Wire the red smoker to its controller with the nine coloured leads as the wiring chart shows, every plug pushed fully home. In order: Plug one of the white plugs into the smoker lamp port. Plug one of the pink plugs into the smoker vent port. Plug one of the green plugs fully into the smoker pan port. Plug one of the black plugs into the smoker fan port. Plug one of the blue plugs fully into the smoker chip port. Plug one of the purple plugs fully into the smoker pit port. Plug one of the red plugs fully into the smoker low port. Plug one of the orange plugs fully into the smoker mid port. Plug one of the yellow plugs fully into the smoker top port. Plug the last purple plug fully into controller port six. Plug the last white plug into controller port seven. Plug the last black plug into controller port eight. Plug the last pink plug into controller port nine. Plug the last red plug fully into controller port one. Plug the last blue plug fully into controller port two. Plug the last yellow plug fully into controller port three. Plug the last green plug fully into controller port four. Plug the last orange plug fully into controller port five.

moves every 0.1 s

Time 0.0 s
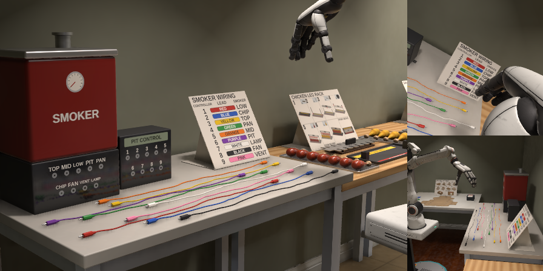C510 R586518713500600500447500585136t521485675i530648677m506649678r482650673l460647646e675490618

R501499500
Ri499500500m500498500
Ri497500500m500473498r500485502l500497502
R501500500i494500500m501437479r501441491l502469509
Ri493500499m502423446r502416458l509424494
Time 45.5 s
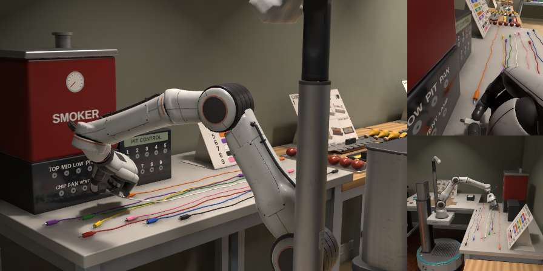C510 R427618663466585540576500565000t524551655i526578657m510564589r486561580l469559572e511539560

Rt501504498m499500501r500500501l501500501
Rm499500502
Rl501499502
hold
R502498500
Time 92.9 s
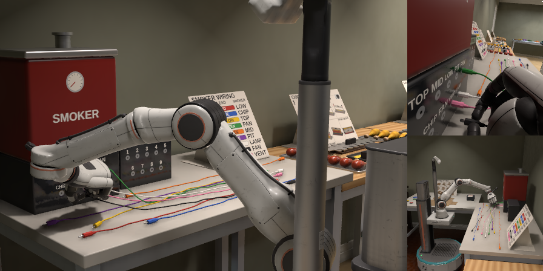C510 R414617651483582555573472563000t525551655i526578657m510564591r486561581l469559573e496548556

R494498507501500501500
R491498508
R491499509501500501500
R493499508
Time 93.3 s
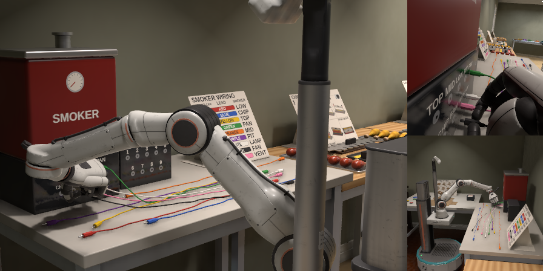C510 R410617655483581556573472562000t525551655i526578657m510564591r486561581l469559573e493551557

R495499505t501505498i500495498m500500499
R497499503t501504498i500496498
R499498503
R500499502m500500501
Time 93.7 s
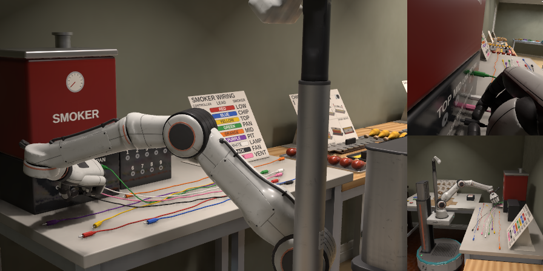C510 R408617656483581556573472562000t525551655i526578657m510564590r486561581l469559573e492553559

R500499501
hold
hold
hold
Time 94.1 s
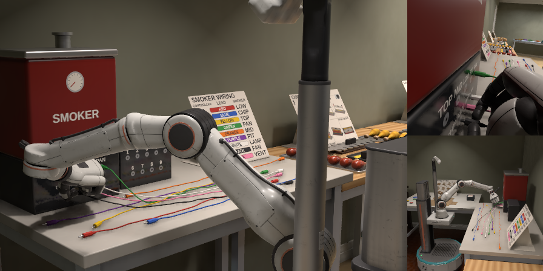C510 R408617656482581556573472562000t525551654i526578657m510564591r486561581l469559573e491554559

R500499501t501507498i501494497r500499501l501499501
R499499502t502510496i502490495
R499499503t502512495i502488494m500500499r500500499l501500500
R499499503t503514493i503486492l500501499
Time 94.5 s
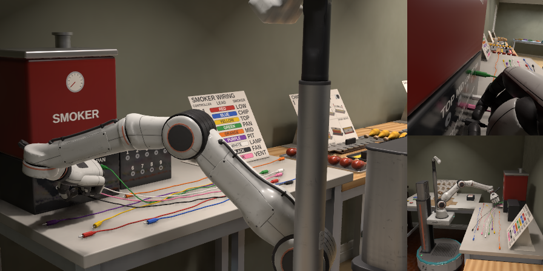C510 R408617657482581556573472562000t524552655i526578657m510564591r486560581l470559574e491554559

Rt503516492i503484491m500500498r499501498
Rt504519490i504482489
Rt504521489i504480488l500500499
Rt504523488i505478486
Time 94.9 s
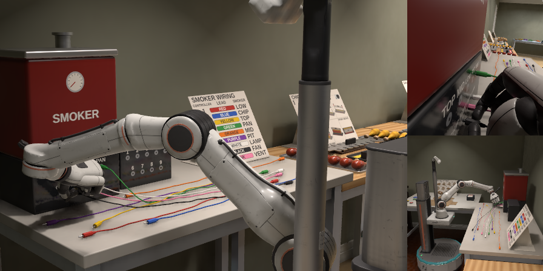C510 R408617657482581556573472562000t524552654i526578657m510564589r485561580l469559572e491554559

R500498502r500501499
R499498503
R498497504
R498497505501500500500
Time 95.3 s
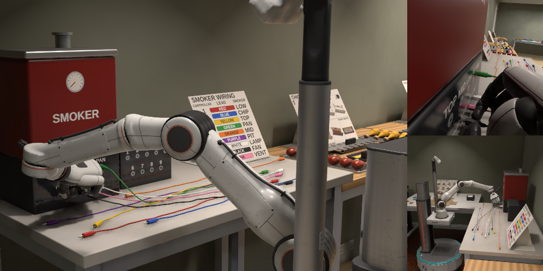C510 R407617657482581556573472562000t523552654i526578657m510564589r485562580l469559572e490555559

R497497505
R497498505
R497499505
R498499505
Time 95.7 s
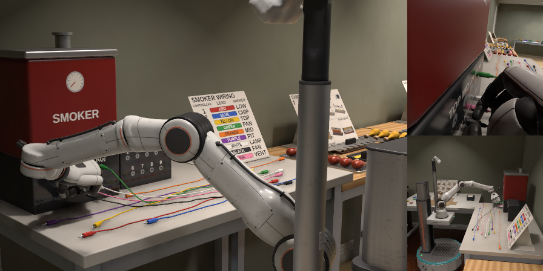C510 R406617658483580557573472562000t523552654i526578657m510564589r485562580l469559572e490556560

R498498505
hold
hold
R500498503t504517491i504483490
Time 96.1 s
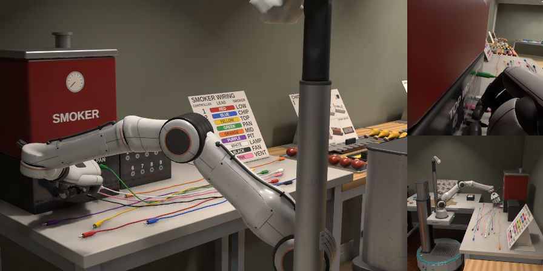C510 R406617658482580557573472562000t523552654i526578657m510564589r485562580l469559572e489556560

R502498501t501506497i501494497
Rt500499500i500501500
R502498501t500499500
R503495498t500498500i500503500
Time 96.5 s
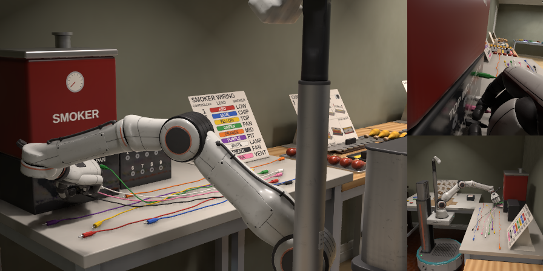C510 R406616658482580557573472562000t522550655i526579657m510564589r485562580l469559572e490556560

R505491494t500498500
R507482488t500495500i499507500m500499502r500499502l500499502
R511475483t501497500m500499508r500500505
R519469477499499500500i499504500m499499508r500499506l501497507
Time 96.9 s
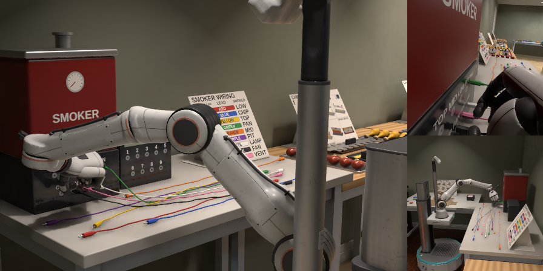C510 R410608652482580557573472563006t523547655i525586657m510562594r486561583l468558574e494551557

R527467476499498500500m499500509r501495506l501499504
R532467484499493501500t501501500m499500508r500496506l501498508
R532470495498487501500m500500507r500500504
R534469502497485501500m500500503r500501505l501499505
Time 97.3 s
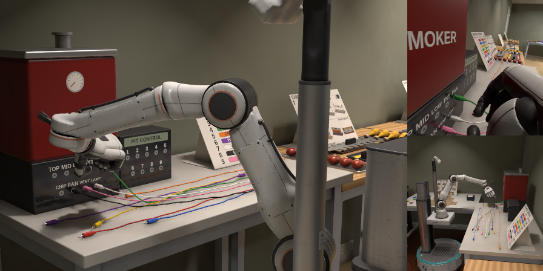C510 R422595647473581553563474573005t524547655i525587657m509562604r486558590l469555583e513536549

R538467503497484500500m500500502r500500503
R540468503497483500500l501500501
R543467505497482501500r500499502
R545468507497482501500r500500501
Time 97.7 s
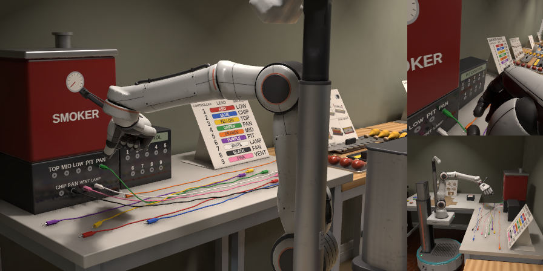C510 R439581648459582540541477588005t524547655i525587657m509561605r486557593l470555584e540526541

R542473508497482501500
R536479507497482501500
R529485504498483500500
R519491499498484500500
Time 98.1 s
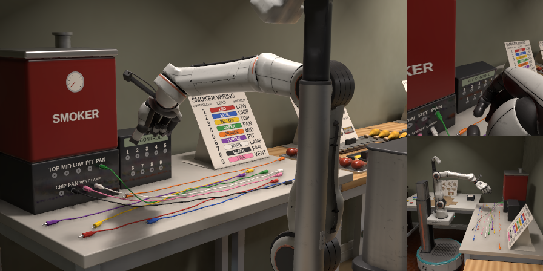C510 R452574649450583524516481597005t524547655i525587657m509561605r486557594l470555584e556525530

R510497495498485500500
R506501493498486500500
R504506486498485500500
R502511479497483500500
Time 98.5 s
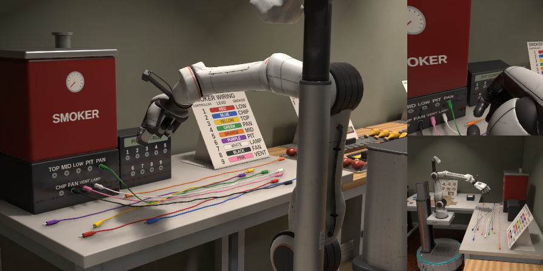C510 R454575643446584510493484598005t524547655i525587657m509561605r486557594l470555584e559526525

R501515475497483499500
R503520473497483499500
R506523471497483499500
R509527473497483499500
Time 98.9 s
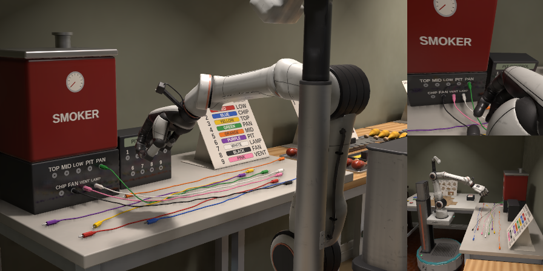C510 R456584630447585494468487594005t524547655i525587657m509561605r486557594l470555584e561527521

R513530476497483499500
R517533479496482499500
R522536482496482499500
R526540486496481499500
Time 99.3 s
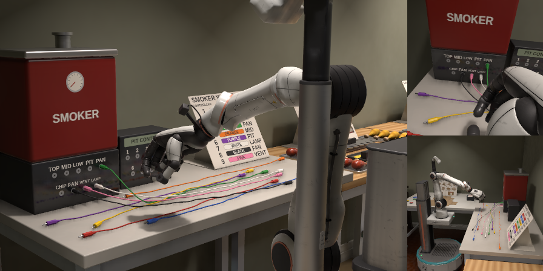C510 R464599621452585478444490582005t524547655i525587657m509561605r486557594l470555584e559527519

R525543491497482498500
R520543497497484498500
R508540502497489499500
R495533506
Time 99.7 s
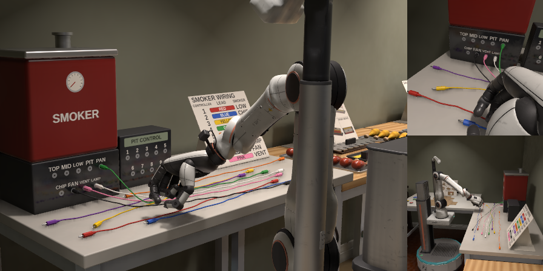C510 R470617620459585467429493570005t524547655i525587657m509561605r486557594l470555584e553525530

R491523505
R493513503
R497505502
hold
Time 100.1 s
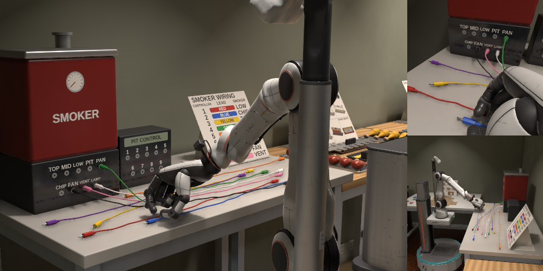C510 R467622621459585467429494570005t524547655i525587657m509561605r486557594l470555584e551525537

hold
hold
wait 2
R500500499
hold
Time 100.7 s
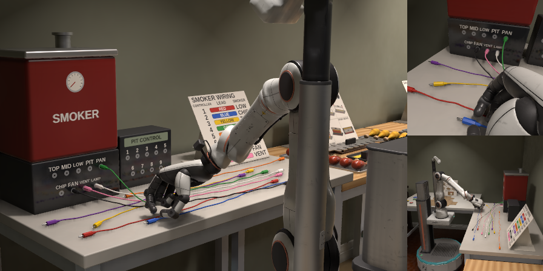C510 R467622621459585467429493570005t524547655i525587657m509561605r486557594l470555584e551525537

R500500500
R500500500
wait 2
R499500500
R497502501500499500500
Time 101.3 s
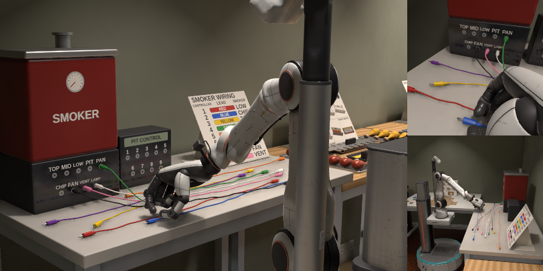C510 R467622621459585467429493570005t524547655i525587657m509561605r486557594l470555584e551525537

R494506501
R492508502
R494508501500500500500
R496508501
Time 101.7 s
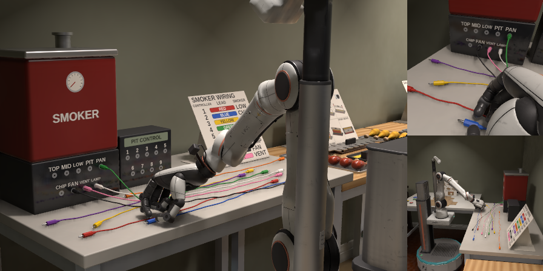C510 R464626622460585466428494569005t524547655i525587657m509561605r486557594l470555584e549525541

R498506500
R499504500
hold
hold
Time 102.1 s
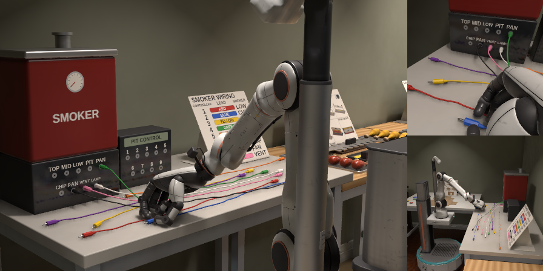C510 R463627622460585466428494569005t525548654i525587657m509561605r486557594l470555584e549526542

Rt499502501i500497500
Rt500504501i501495500
Ri501494500
R500500499t499503500i501494499
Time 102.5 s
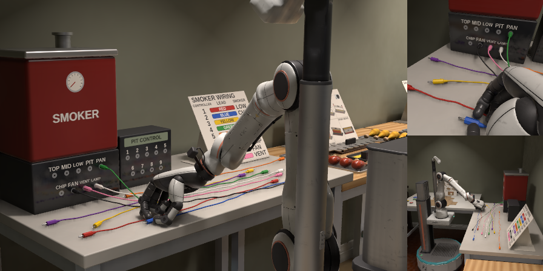C510 R463627622460585466428494570000t526551655i526583657m509561605r486557594l470555584e549526542

Rt499503500i501494500
Rt499498500i500499500
Rt500501499i500497498m500500499r500500499l500500499
Rt500505497i500495496m500500496r500500496l501501497
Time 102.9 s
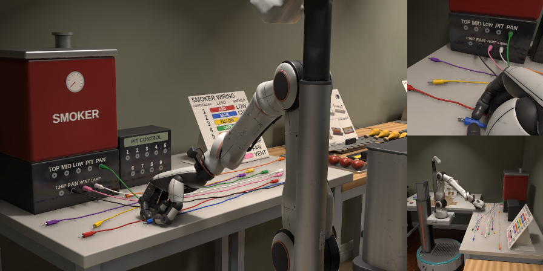C510 R463627622460585466428494570000t525551654i526580657m509562605r486557593l470555584e549526542

Rt501507497i501493496m500500495l501501496
Rm500500495r500500496l501501496
R500500500i501494498m500500495r500500496l501501496
Rt500504499i500497499m500500496r500500496
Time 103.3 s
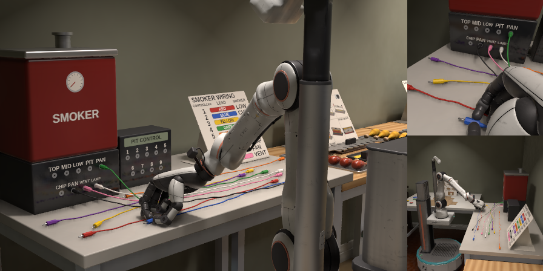C510 R463627622460585466428494570000t525552654i526579656m509562598r486557588l470557579e549526542

Rt500503499i500498499m500500496r500501496l500501497
R500499500t500505498i501497498m500500496r500501496l500500497
R500496500i501495498m500500496r499501496l500501497
R500491500i501496498m500501496r499501496l500501497
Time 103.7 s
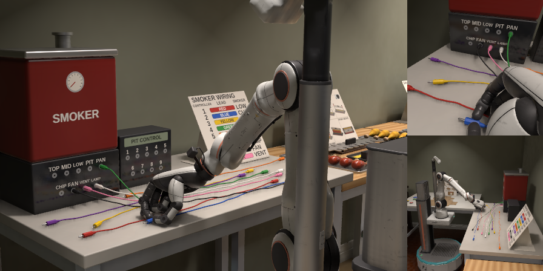C510 R463627622460585466428494570000t525552654i526579656m509562593r486558583l470558575e549526542

R498483501500501500500t500503499i500497499r499502498
R493475502501503500500m500501499
R485468504501506501500t501504499m500501500r500502500
R478463507501510501500t501505498i501496498m500501499r500502499
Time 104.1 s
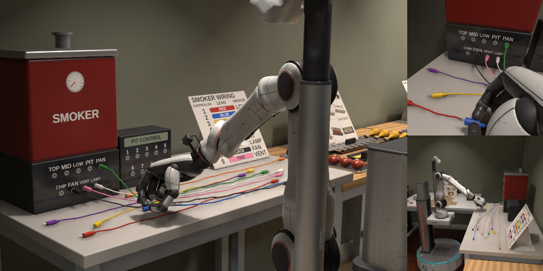C510 R459617624458585469432493573000t525552654i526579657m509563591r486560581l469559573e550525537

R477461510502514501500i501495498
R477458512503517501500t501506497i501494497l500501499
R485460514503518502500t501507497i501493497r500501499
R493463517503517502500t501508496i501493496
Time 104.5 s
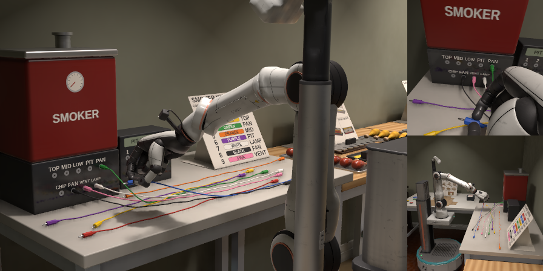C510 R450600629451585482451491587000t525552654i526579657m509564590r486561580l469560572e554525531

R497466518503517502500t501509496i501492496m500500499
R500470519503517501500
R503475519503516500500
R504476520503516501500
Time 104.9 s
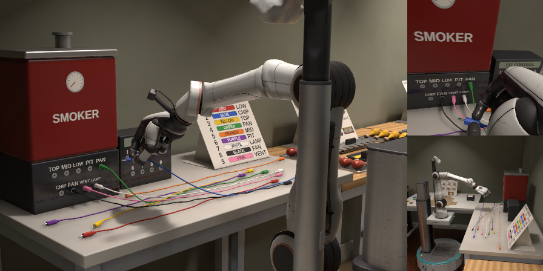C510 R450587639447585497474487596000t525552654i526579657m509564589r486562580l469560572e556525528

R502480517503516501500
R501485513502515500500
R499487512502514499500
R497490511503514499500
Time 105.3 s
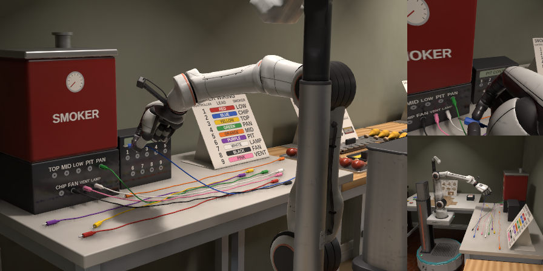C510 R450579646447584511497484599000t525552654i526579657m509564589r486562580l469560572e556525529

R492496506503515499500
R488501500502515499500
R486504499502516499500
R479514494503517499500
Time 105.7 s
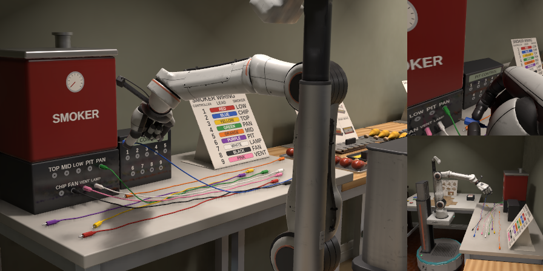C510 R446578648452584526519481596000t525552654i526579657m509564589r486562580l469560572e553525533

R470529487503519499500
R463537484503520499500
R461541484503520498500
R462540487503519498500
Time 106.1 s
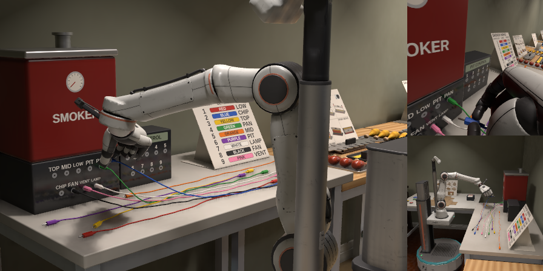C510 R432592643463583542546477586000t525552654i526579657m509564589r486562580l469560572e535527542

R464538490502518498500
R466536492501517498500
R468533494501516498500
R470532497501514499500
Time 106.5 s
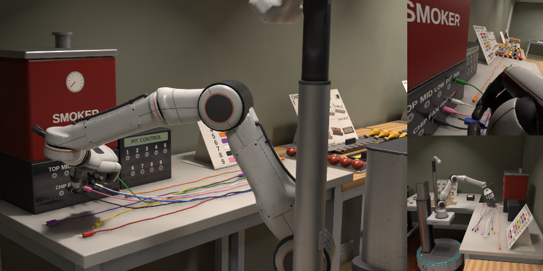C510 R417606640477582552566473570000t525552654i526579657m509564589r486562580l469560572e507539549

R476528503501510499500
R483522508501505499500
R490514508
R495508506
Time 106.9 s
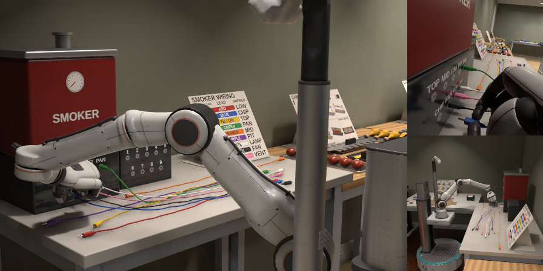C510 R408616643484582555573472563000t525552654i526579657m509564589r486562580l469560572e492551553

R499502503
Rt502506497i501495498r499500499
R501499500500500501500t502504498i501497499
Rm500500501r500499500l501499501
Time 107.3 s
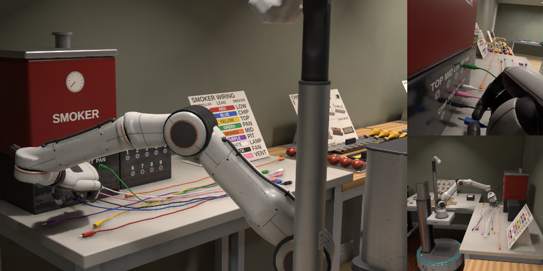C510 R407617643484582555573472563000t525552654i526579657m509564589r485561579l469560572e492551553

Ri500497499m500500502r500499501
hold
hold
R500498501499499499500
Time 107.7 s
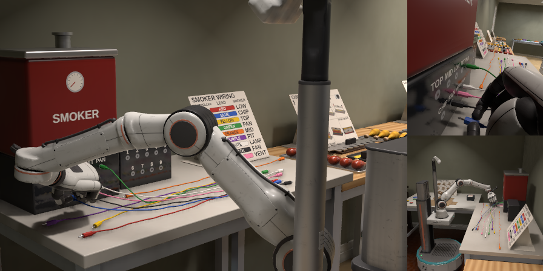C510 R407617643483582555573472563000t526552654i526579657m509564590r486560581l469559573e492551553

R498498503
R494498506498499498500
R491497508497499497500
R492497508498499498500
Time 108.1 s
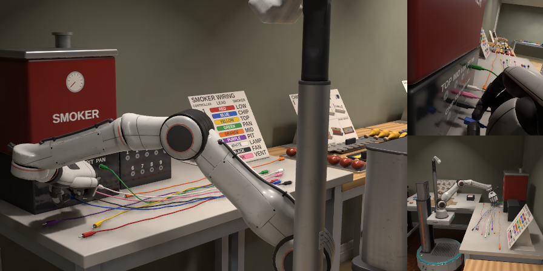C510 R404617646486584552571472565000t526552654i526579657m509564590r486560581l469559573e489554555

R494498506
R497499505t500505498i501495498
R498499504t500504498i501496498
R499499503
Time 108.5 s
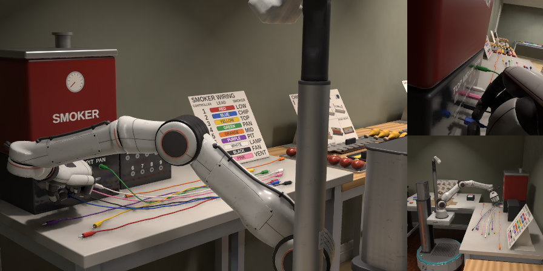C510 R402617648486584552570472565000t525552654i526579657m509564590r486560581l469559573e487557557

R499499502
Rm500500501l501500501
hold
hold
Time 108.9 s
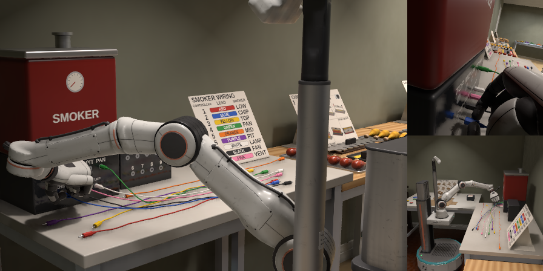C510 R401617648486584552570472565000t525552654i526579657m509564591r486560581l469559574e487558557

hold
hold
R502498501
hold
hold
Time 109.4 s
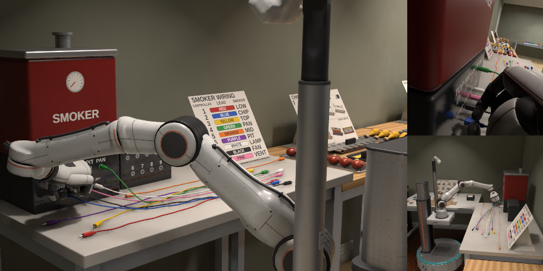C510 R402616649486584552570472565000t525552654i526579657m509564591r486560581l469559574e487557557

hold
R500499501t502506498i501495497
R499499502i501494497m500500499l500500499
R499499502t502507497m500500498r500501499
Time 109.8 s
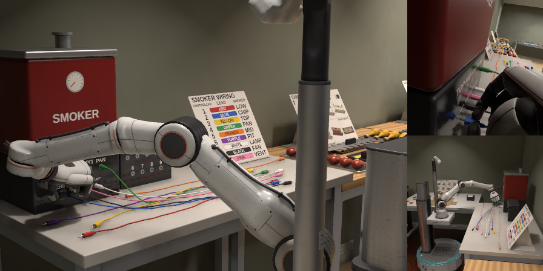C510 R401617649486584552570472565000t525552654i526579657m509564591r486560581l469559573e487558557

R499499503t502509496i501493496l500501499
R498499503t502510496i501491496r500501499
R498499503t503511495i502490495
Rt503513494i502489494
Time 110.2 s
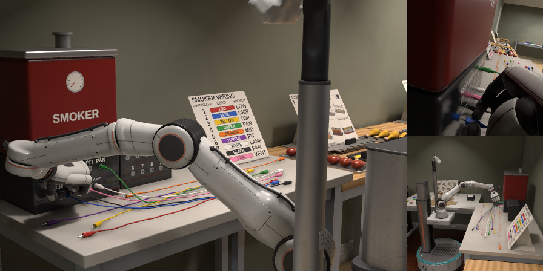C510 R400617650486584552570472565000t525552655i526579657m509564589r486561580l469560572e486559558

R500499502t503514493i503487493
hold
hold
Rr500500499
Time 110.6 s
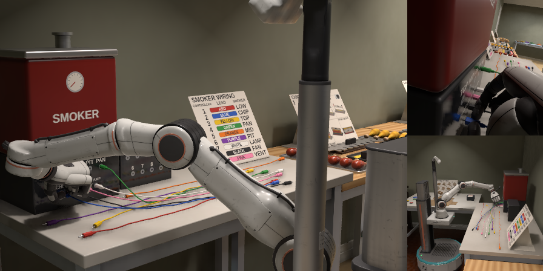C510 R400617650486584552570472565000t525552654i527579657m509564589r486561580l469560572e486559558

Rt502510495i501490495
R501499501t501504498i500497498
R501499500t500499500i500501500r500500501
R502499500
R503499499t500498500i500502500
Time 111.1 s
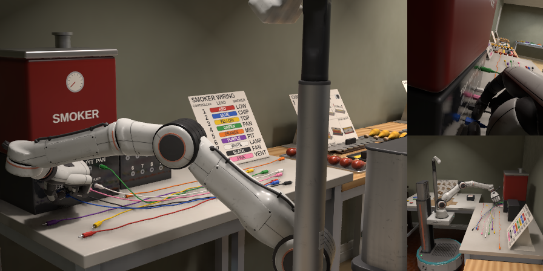C510 R400617650485584552570472565000t525551655i527579657m509564589r486561580l469560572e486559558

R505500497t500497500i500503500
R507501494t500497500i500503500r500500499
R507501494t500497500
R506502495t500499500i499502500m500499505r500499502l501498503
